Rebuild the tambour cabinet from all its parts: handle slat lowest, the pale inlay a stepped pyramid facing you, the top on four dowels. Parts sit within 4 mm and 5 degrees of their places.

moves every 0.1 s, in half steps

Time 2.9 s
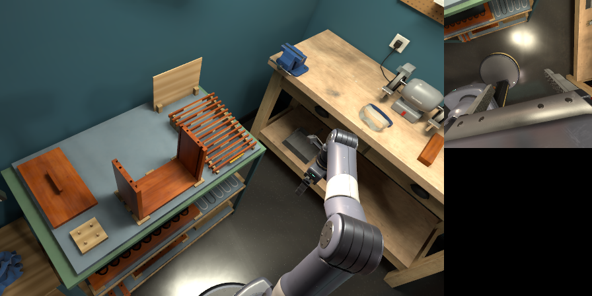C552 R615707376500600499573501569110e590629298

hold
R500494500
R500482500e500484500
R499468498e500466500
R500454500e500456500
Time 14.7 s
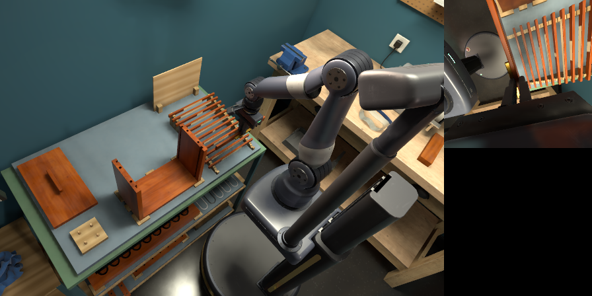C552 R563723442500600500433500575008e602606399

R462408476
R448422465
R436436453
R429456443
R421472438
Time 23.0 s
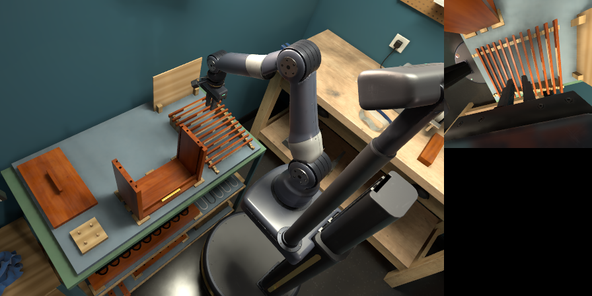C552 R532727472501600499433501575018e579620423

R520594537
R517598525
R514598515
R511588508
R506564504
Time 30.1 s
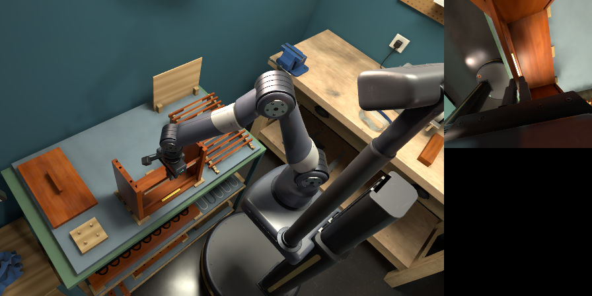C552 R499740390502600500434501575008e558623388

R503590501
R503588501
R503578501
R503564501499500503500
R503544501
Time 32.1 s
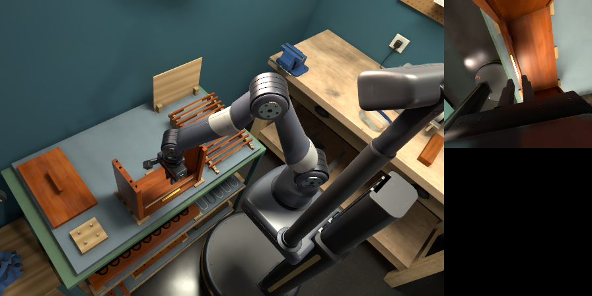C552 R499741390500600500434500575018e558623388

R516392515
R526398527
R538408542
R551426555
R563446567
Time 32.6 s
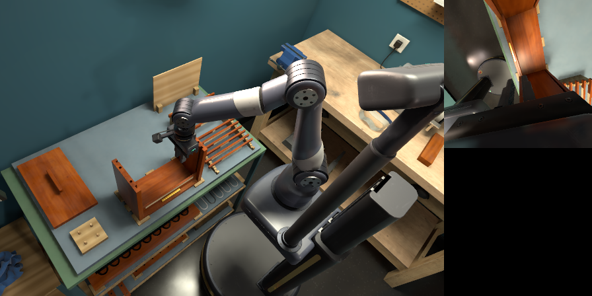C552 R508716399500600500434500575018e578612390

R570468577
R575486582
R575496584
R575500582
R577504583
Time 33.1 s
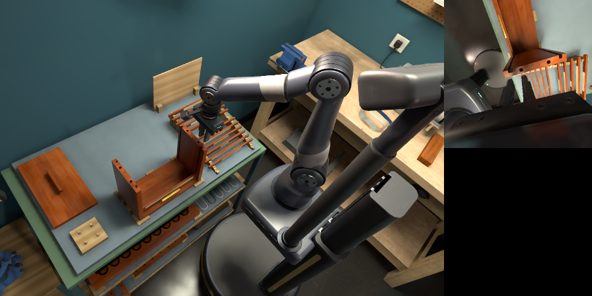C552 R527712420500600499434501575018e592607394

R575508584
R574518580
R573532578
R567548575
R561562568
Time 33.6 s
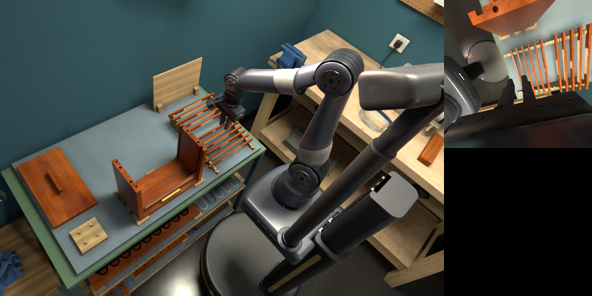C552 R546718440500600499434501575018e597607400

R554578556
R544590545
R532600535
R524606526
R517608516
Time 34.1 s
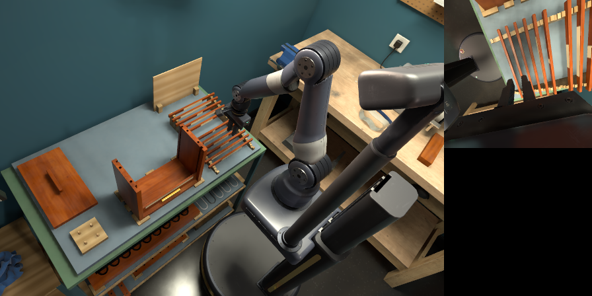C552 R557742452500600499434501575018e587614417

R511608510
R510594506
R506568504
R504540500
R503516501
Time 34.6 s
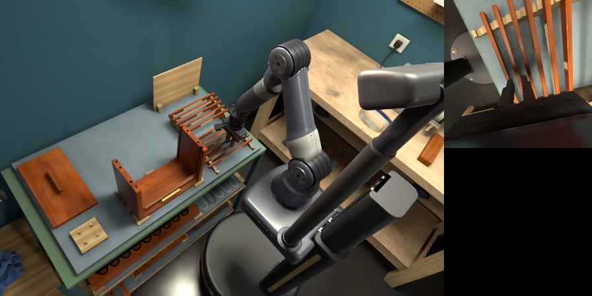C552 R559764453501600499434501575018e576626432

hold
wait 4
R501500497
hold
hold
hold
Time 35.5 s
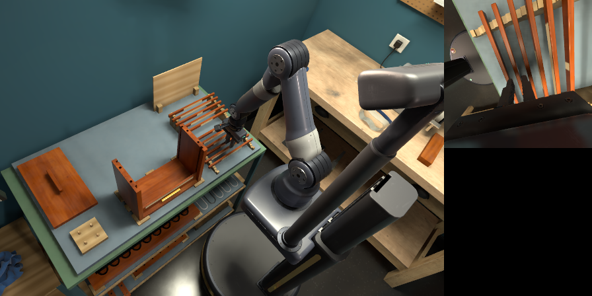C552 R559764453500600500434501575018e576626432

R499514498
R499530498
R502534499
R503528501
R500518500
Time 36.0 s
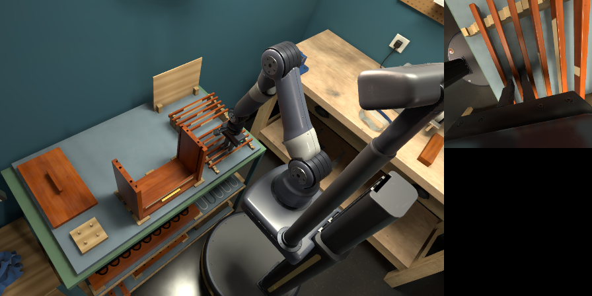C552 R559772453501600499434501575018e572631436

R500506500
hold
R502498499500500500482
hold
hold
hold
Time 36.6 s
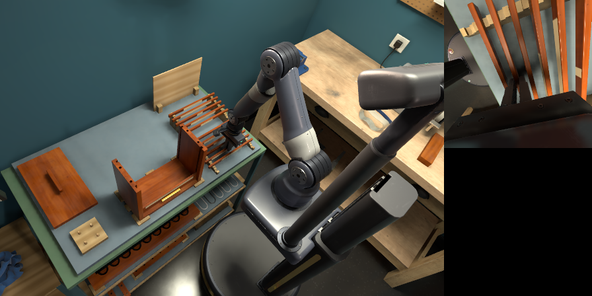C552 R559772453501600499434501575008e572632437

hold
hold
R502476499
R502454499
R501438497
R502428495
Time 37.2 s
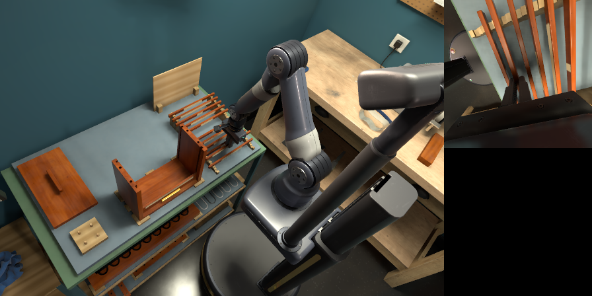C552 R559764453500600500434501575008e576626431

R501414493
R500398491
R500394491
R499394489
R495394485
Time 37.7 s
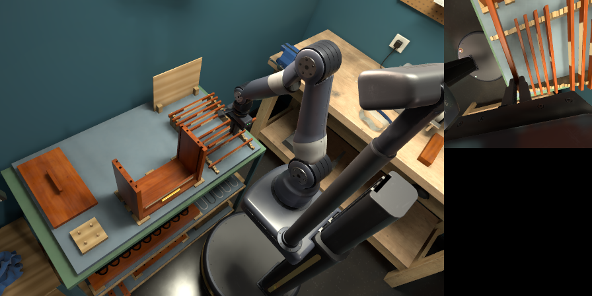C552 R558737451500600500434500575008e591611413

R488396479
R478404468
R464414457
R451430444
R439450434
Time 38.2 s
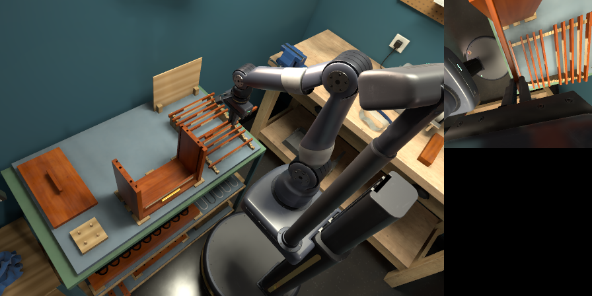C552 R551713441501600500434500575008e602606396

R432470428500500500500
R426486424
R424498424
R424504424500500500500
R425506423
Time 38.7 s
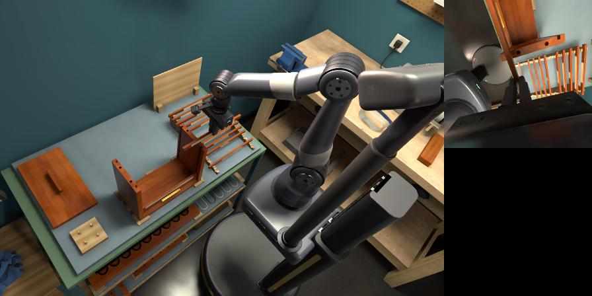C552 R531709421502600501434500575008e596606393

R425506423
R424508424
R424508424499498498500
R427510426
R431512429500500500500
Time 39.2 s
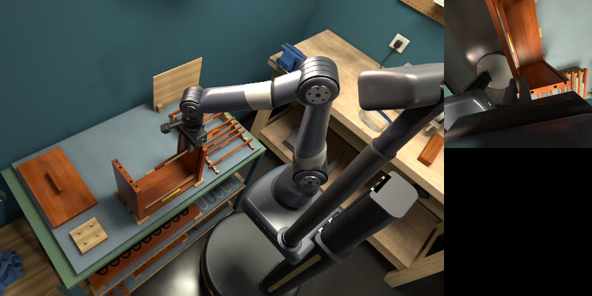C552 R510710401503600502433501574008e581610390

R445512444
R460512459
R474516473
R482520482
R491514491
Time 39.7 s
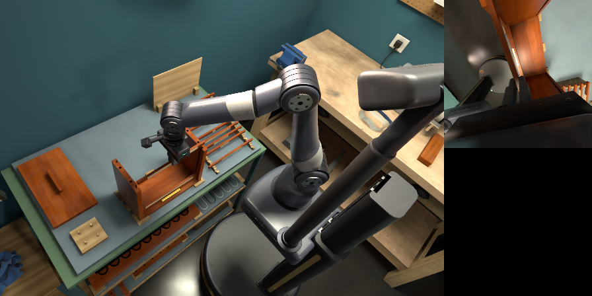C552 R500714390503600502433501575008e571615387

hold
hold
hold
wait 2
R504498503
hold
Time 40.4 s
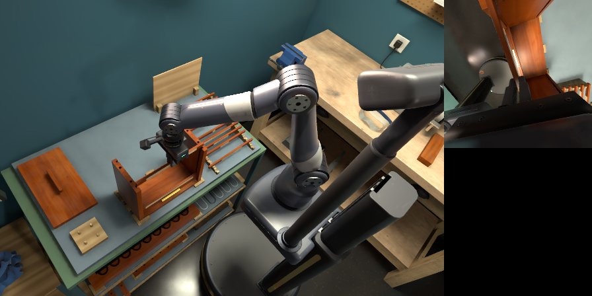C552 R499715390503600502433500575008e571615387

hold
hold
R502506499
R502512499
R499514498
